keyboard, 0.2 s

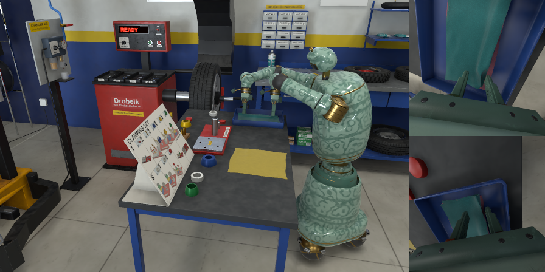R 256 686 1884, -6 96 -28, 20 28 94, 37. L 436 686 1838, -7 96 -28, 21 29 93, 37. Base. Camera 723, 0 41 91, 100 1 0

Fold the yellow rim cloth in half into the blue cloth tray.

R> r5 w4 i1 z2 L> r5 w4 i1 z2
